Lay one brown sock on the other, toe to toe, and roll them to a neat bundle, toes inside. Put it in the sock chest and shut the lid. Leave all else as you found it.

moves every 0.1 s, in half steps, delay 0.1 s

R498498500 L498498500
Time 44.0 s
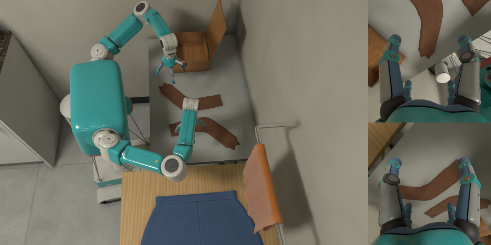C560 R505819422500600500480500598126t500427623i572500623m500572623r428500623e488775353 L480799499500600500521500402126t500573623i573500623m500427623r427500623e446757562

B500500494
B500500480
R498496498 L498496498 B500500464
R498496496 L498496496 B500499457
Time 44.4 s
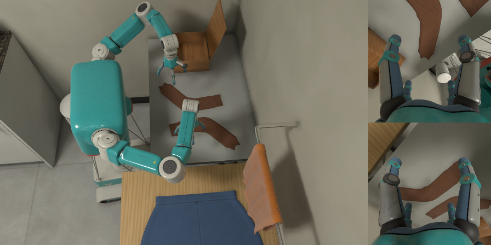C560 R503819417500600500485500599126t500427623i572500623m500572623r428500623e482775348 L482799495500600500515500401126t500573623i573500623m500427623r427500623e452757559

B500497464
B500496480
hold
hold
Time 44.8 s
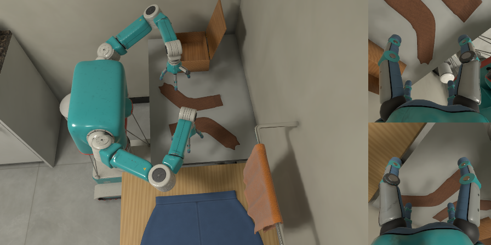C560 R501819409500600500492500600126t500427623i572500623m500572623r428500623e475775343 L485799489500600500509500400126t500573623i573500623m500427623r427500623e459757555

hold
hold
Lt500497500i504500498m500502500r496500498 B500500500
Lt500494501i515500492m500507502r485500492
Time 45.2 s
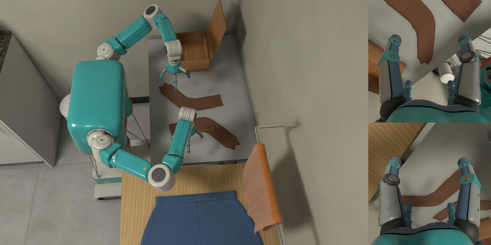C560 R501819409500600500491500600126t500427623i572500623m500572623r428500623e475775343 L485799489500600500509500400126t500572623i573500623m500428623r427500623e459757555

Lt500475506m500517505
Lt500469506m500517504
Lt500469503i504500497m500514502r496500497
Lt500473499m500509501
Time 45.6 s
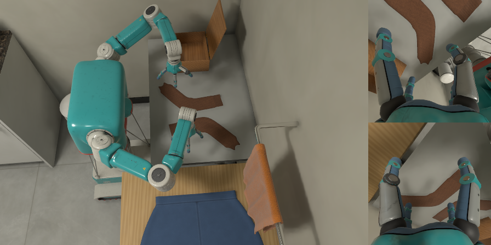C560 R501819409500600500492500600126t500427623i572500623m500572623r428500623e475775343 L485799489500600500509500400083t500541629i587500616m500445627r413500616e459757555

Lt500481497m500508499
Lt500487496m500507499
Lt500491496m500506499
Lt500494497m500506499
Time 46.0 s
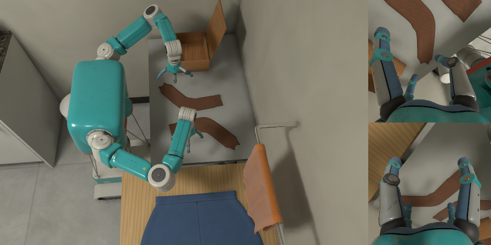C560 R501819409500600500492500600126t500427623i572500623m500572623r428500623e475775343 L485799489500600500509500400053t500520625i588500615m500454627r412500615e459757555

Lm500506498
Lm500506498
Lm500505498
Lm500504498
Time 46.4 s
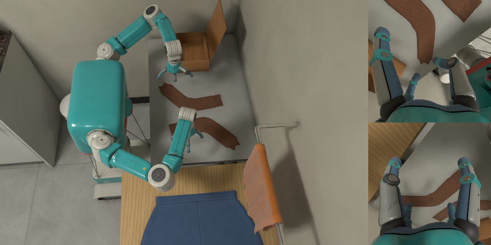C560 R501819409500600500492500600126t500427623i572500623m500572623r428500623e475775343 L485799489500600500509500400043t500517624i588500615m500461624r412500615e459757555

L496496501
L496494501
hold
hold
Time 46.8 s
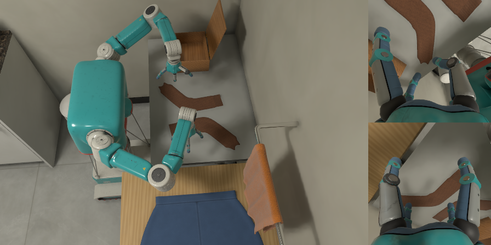C560 R501819409500600500492500600126t500427623i572500623m500572623r428500623e475775343 L485799489500600500509500400040t500517624i588500615m500464623r412500615e459757555

hold
R494496485 L497504492500506500500
R489496465 L496510482500514500500
R484498436 L494518469500526500500
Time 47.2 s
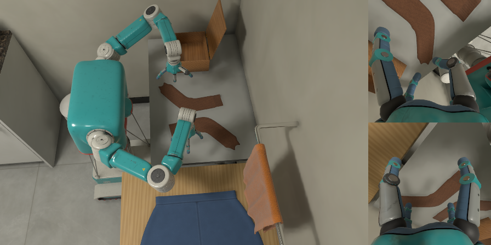C560 R500819406500600500492500600126t500427623i572500623m500572623r428500623e474775340 L485800488500600500504500400040t500517624i588500615m500464623r412500615e460757554

R479498416 L495522458500536500500
R475496402 L494526454500540500500
R474496396 L494528452500542498500
R476496394 L492530453500544498500
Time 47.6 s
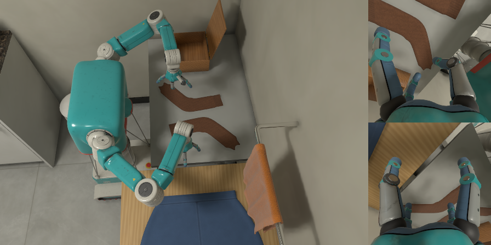C560 R496819386500600500492500600126t500427623i572500623m500572623r428500623e460774324 L484806478501600500475501403040t500517624i588500615m500464623r412500615e465761547

R476498394 L492530451500544500500
R477498400 L494528450500542500500
R478498410500500500500 L494528452500542498500
R483496430 L492530453500544498500
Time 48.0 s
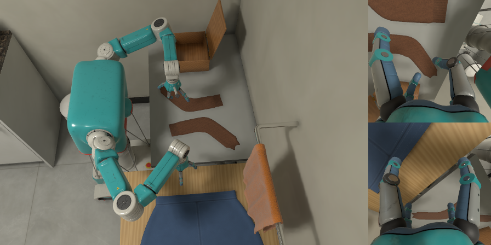C560 R491819364500600500492500600126t500427623i572500623m500572623r428500623e441771312 L483813468501600501445501416040t500517624i588500615m500464623r412500615e470766538

R488496453 L492530451500544500500
R495498478 L494530450500544500500
R497498492 L494534450500544500500
L493542444500542498500
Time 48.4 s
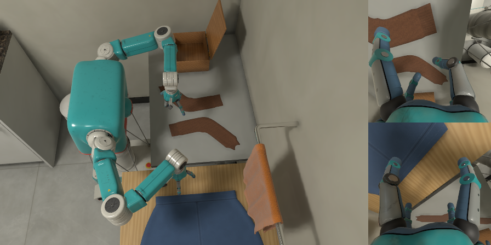C560 R490819358500600500492500600126t500427623i572500623m500572623r428500623e436770310 L482820457501600501421501439040t500517624i588500615m500464623r412500615e473771528

L492550439500542498500
L492558435500542500500
L492560437500538500500
L492550451500530500500
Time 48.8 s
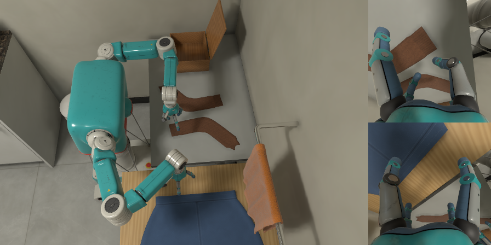C560 R490819358500600500492500600126t500427623i572500623m500572623r428500623e436770310 L481833443501600501406502465040t500517624i588500615m500464623r412500615e475778515

L494532467500520498500
L496512484
hold
L500498500500500500500
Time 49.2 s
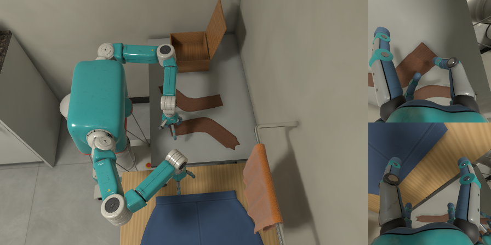C560 R490819358500600500492500600126t500427623i572500623m500572623r428500623e436770310 L480837439502600501403502474040t500517624i588500615m500464623r412500615e475781510

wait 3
L498496500
R498496500
hold
hold
R498496500
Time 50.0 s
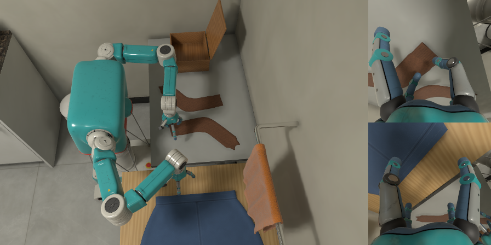C560 R490819358500600500492500600126t500427623i572500623m500572623r428500623e436770310 L480837439502600501403502474040t500517624i588500615m500464623r412500615e475781510

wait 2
L500510502
L502526502
L502542504500502500500
L504552503
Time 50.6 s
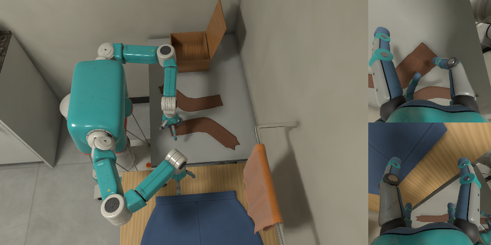C560 R490819358500600500492500600126t500427623i572500623m500572623r428500623e436770310 L481841439502600501403502474040t500517624i588500615m500464623r412500615e475784510

L502548504
L500538502
L498524500
L498514500
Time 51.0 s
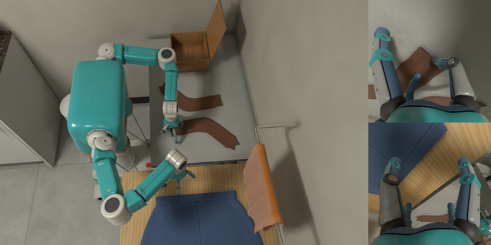C560 R490819358500600500492500600126t500427623i572500623m500572623r428500623e436770310 L482851440502600501403502475040t500517624i588500615m500464623r412500615e475789510

hold
L500506500
Lt500502501
Lt500503501
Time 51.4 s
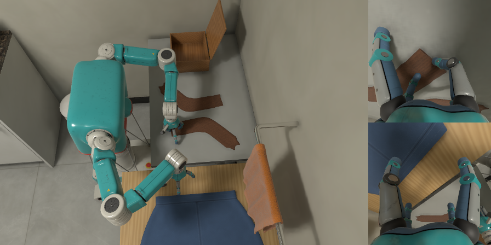C560 R490819358500600500492500600126t500427623i572500623m500572623r428500623e436770310 L482852440502600501403502475038t500516623i588500615m500464622r412500615e475789510

Lt500504501
L498504500t500505502
L498502500t500505502
hold
